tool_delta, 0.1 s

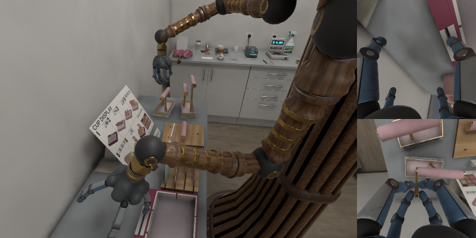R -97 510 1196, 0 100 0, -82 0 -57, 21, tips 0 -20 178, 20 0 179, 0 20 178, -20 0 179. L -203 602 361, -47 88 -2, 88 47 10, 195, tips 0 110 179, 110 0 179, 0 -110 179, -110 0 179. Base. Camera 719, 1 56 83, 100 -2 0

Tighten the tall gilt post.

R501500500500500453501t500500500i500500500m500500500r500500500 L500500500m500500500r500500500 B500500500
